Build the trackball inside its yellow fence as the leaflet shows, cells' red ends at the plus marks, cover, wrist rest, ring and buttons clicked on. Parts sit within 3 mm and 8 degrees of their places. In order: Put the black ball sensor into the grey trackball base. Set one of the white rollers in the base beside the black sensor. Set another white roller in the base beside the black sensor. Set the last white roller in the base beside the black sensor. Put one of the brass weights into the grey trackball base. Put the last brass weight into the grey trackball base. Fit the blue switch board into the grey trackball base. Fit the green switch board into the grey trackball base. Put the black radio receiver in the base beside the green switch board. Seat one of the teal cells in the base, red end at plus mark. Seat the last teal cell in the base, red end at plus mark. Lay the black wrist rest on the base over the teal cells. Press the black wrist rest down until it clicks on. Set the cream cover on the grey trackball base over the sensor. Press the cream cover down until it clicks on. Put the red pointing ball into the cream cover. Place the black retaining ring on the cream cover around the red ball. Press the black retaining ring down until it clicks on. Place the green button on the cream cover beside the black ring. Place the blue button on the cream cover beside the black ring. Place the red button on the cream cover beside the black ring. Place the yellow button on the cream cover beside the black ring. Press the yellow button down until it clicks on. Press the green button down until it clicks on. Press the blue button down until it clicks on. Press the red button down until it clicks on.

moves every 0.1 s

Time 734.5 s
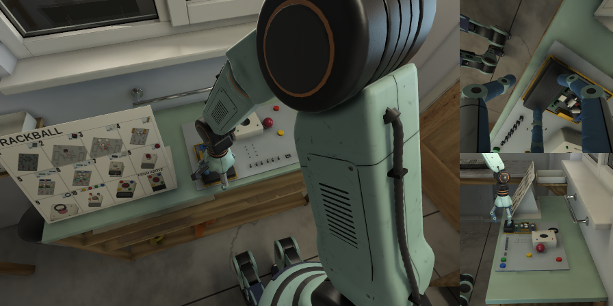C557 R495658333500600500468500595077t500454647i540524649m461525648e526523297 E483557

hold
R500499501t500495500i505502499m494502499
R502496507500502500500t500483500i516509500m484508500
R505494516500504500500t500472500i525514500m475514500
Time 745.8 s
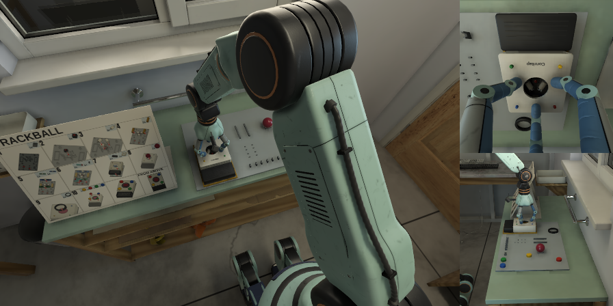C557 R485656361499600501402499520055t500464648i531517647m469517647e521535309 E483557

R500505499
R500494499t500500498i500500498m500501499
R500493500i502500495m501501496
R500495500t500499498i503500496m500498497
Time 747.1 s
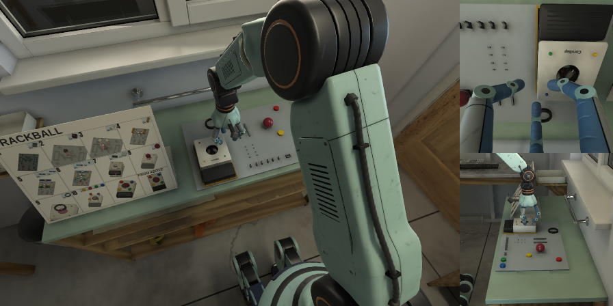C557 R501652371500600500402500518047t500468646i527516645m473516646e530534311 E483557

R548504532500499500500
R548504532500498500500i502501501
R548504532
R547505531500498499500
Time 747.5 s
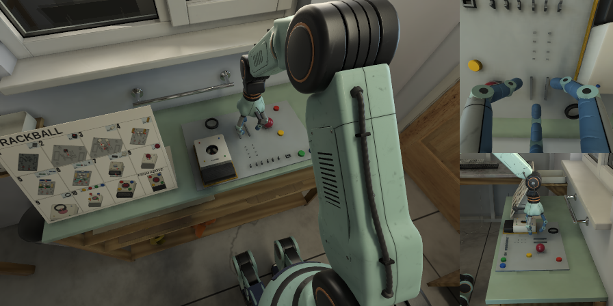C557 R522654385499600500401499516054t500465646i530517647m470518646e539539318 E483557

R544505529
R541506527501499500500
R531509520501499500500
R519510512
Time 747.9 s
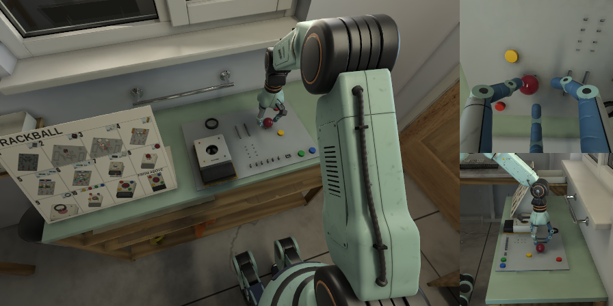C557 R539657397499600500401499514054t500465646i531518647m470518646e546546325 E483557

R509508506
R502504502
hold
R499501499
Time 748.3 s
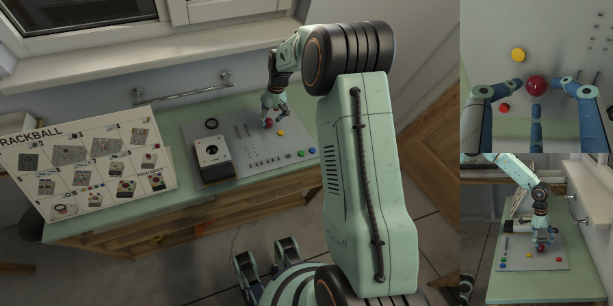C557 R542659399500600500401500514054t500465646i531518647m470518646e547548327 E483557

hold
hold
R500500500
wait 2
R500506500
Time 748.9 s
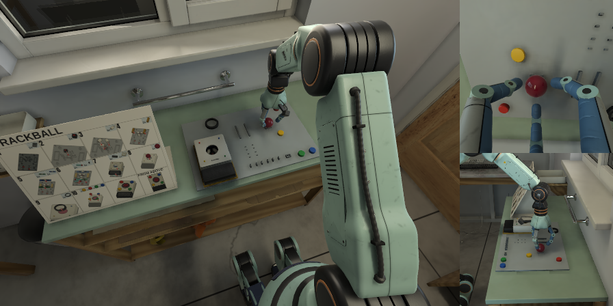C557 R542659398500600500401500514054t500465646i531518647m470518646e547548327 E483557

R500511500
R500510501
R500506501
hold
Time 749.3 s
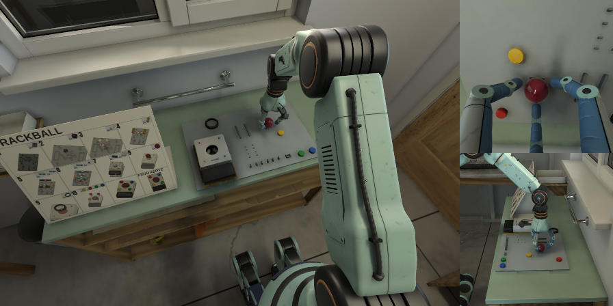C557 R542663399500600500401500514054t500465646i531518647m470518646e547550328 E483557

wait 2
Rt500504500i495497500m504498500
hold
Rt500504500
Rt500504500i495497500m503498500
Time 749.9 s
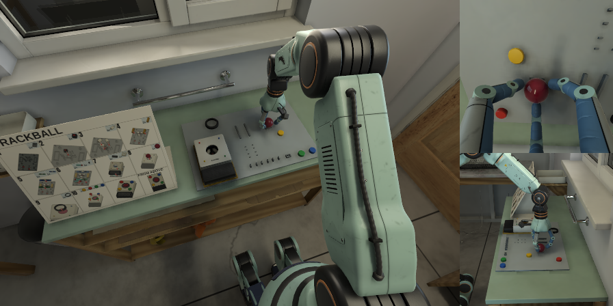C557 R542663399500600500401500514046t500469646i526515647m473516646e547550328 E483557

Rt500504500i495497500m503498500
Rt500504500i495497500m503498500
Rt500499500i500500499m503498500
Rt500501500i498499499m499500500
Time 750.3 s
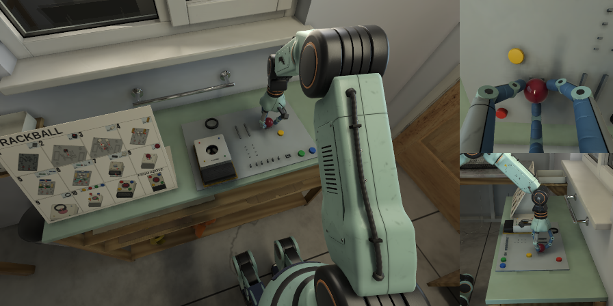C557 R542663399500600500401500514041t500471647i524514647m475514646e547550328 E483557

Rt500504499i494496498m504498499
Rt500506498i492495497m505497498
Ri493496498
Rt500504499i494497498m504498499
Rt500503499i495497498
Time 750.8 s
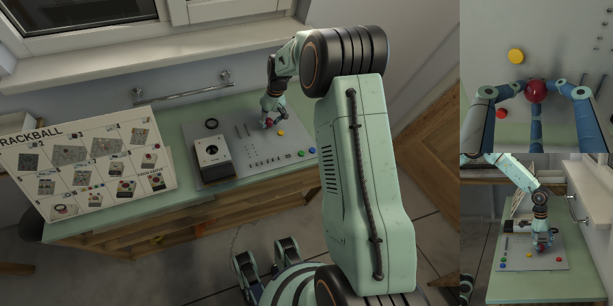C557 R542663399500600500401500514039t500472646i523514647m476514646e547550328 E483557

Rt500504499i495496498
Ri494496498
R500497500m505498498
R500492500i495496499m504498499
R497487498t500503499i496497499
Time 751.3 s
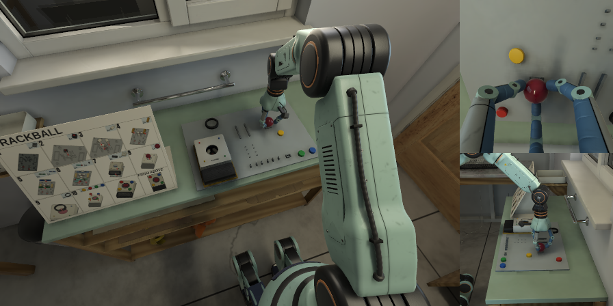C557 R542662398500600500401500514039t500472647i523513647m476514646e547549327 E483557

R490486494m503498499
R479486486
R468488479500501500500t500504499i495496498m504498499
R459489473500502500500i494496498
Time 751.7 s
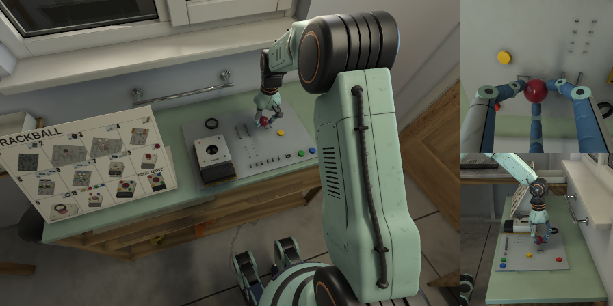C557 R533656393500600500401500515039t500472647i523513647m476514646e543543322 E483557

R455490470m505498498
R453490468499502500500t500505498
R452491468499502500500
R452491468500502500500
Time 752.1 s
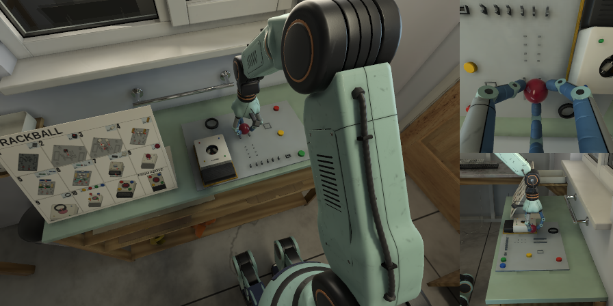C557 R513651379500600500402500517039t500472646i523513647m476514646e534535314 E483557

R452492469
R454494470499501500500
R456498471499502500500
R464502475
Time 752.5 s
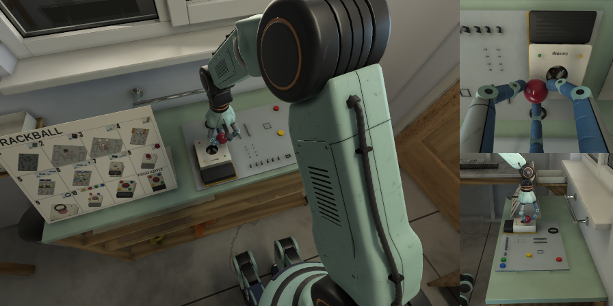C557 R493649365501600500402501520039t500472646i523513647m476514646e526531307 E483557

R475503483500501501500
R486504492
R496504498
hold
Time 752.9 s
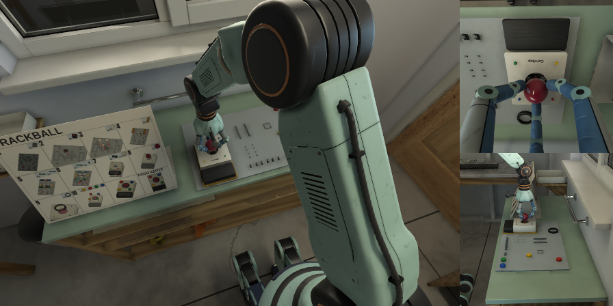C557 R486651360500600500402500521039t500472646i523513647m476514646e523532306 E483557

R500501500
hold
hold
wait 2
R501501499
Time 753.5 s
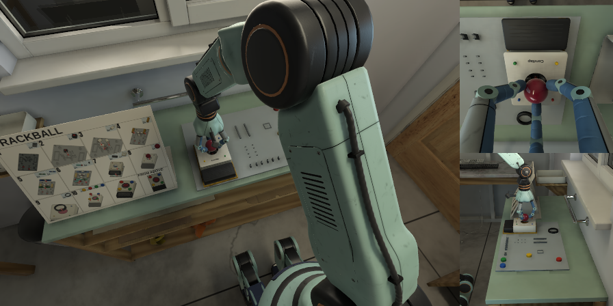C557 R486651360500600500402500521039t500472646i523513647m476514646e523532306 E483557

R501504498
R500509499
R500514499t500504499m504496498
R500511500
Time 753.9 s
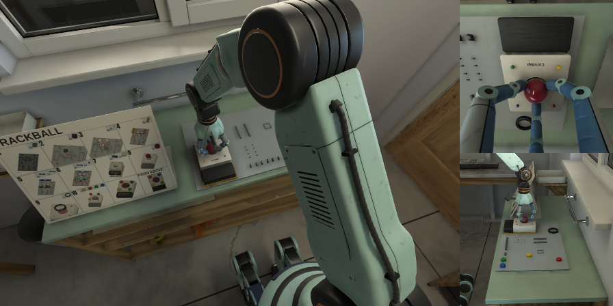C557 R486656359500600500402500521039t500472646i523513647m476514646e522534307 E483557

R500505500
R500502500
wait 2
Rt500502499i497498499m503499499
Rt500501500i500499500m501500500
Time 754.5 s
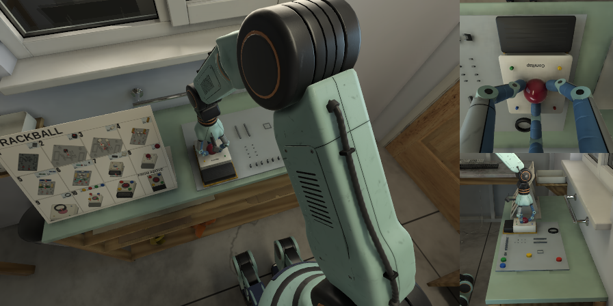C557 R486656359500600500402500521039t500472646i523513647m475513646e522534308 E483557

Rt500498500i502501500m498501500
Rt500496500i504502500m496502500
Rt500496500
Rt500498500m498501500
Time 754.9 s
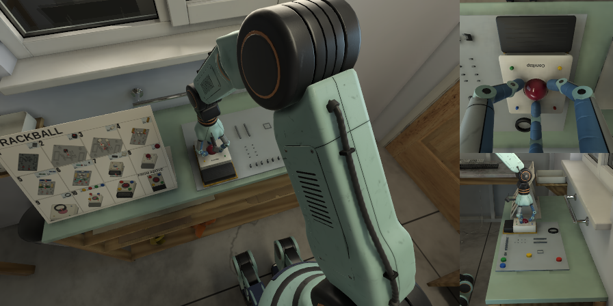C557 R486656359500600500402500521046t500468647i525515647m473515646e522534308 E483557

Ri503502500
hold
R500495500
R500485500i502501500
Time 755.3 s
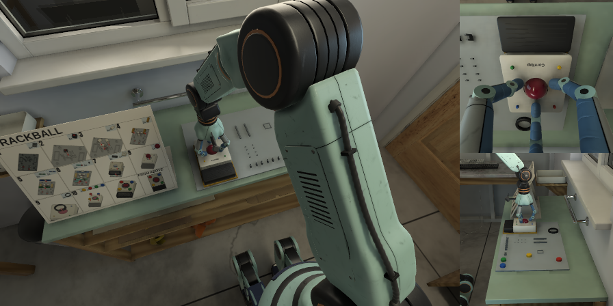C557 R486656359500600500402500521048t500468647i528516647m472515646e522534307 E483557

R500483500i502501500
R500491500i501500500m500501500
Rt500499500
hold
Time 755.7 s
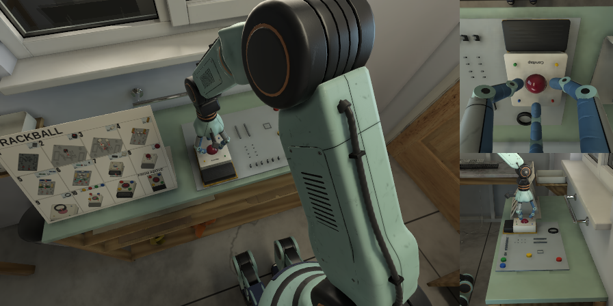C557 R486651359500600500402500521049t500468647i529517647m472516646e523532306 E483557

R500500500
R500499504t500491500i507504500m492505501
R499498511
R498499523500501500500i506504500m493504500
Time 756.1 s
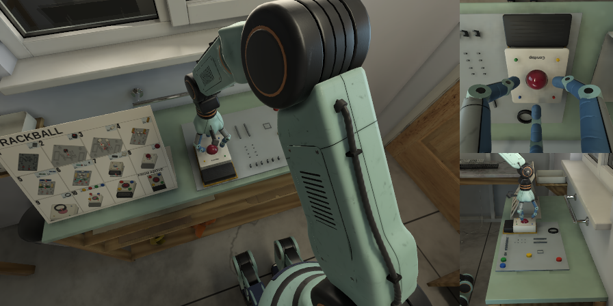C557 R485651363500600500402500521064t500459647i534520647m466520647e523533307 E483557

R498501537500502500500
R498503548500503500500
R497504553500503500500
R497509553
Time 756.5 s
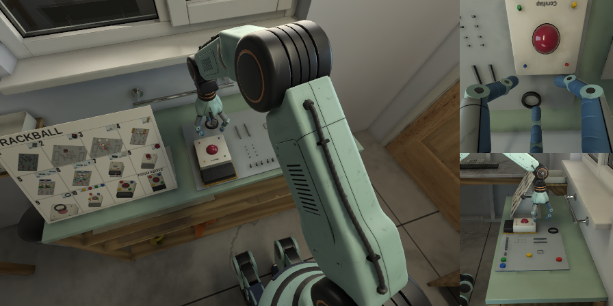C557 R484652383500600499403500525067t500458647i536521647m464521646e521545316 E483557

R496516551501502500500
R497522542501503500500
R498525528
R499522516
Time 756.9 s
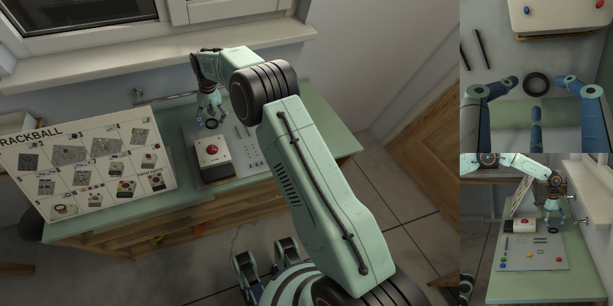C557 R483661399500600499404501527067t500458647i536521647m464521646e519565327 E483557

R500513506
R500504501
R500500500
hold
hold
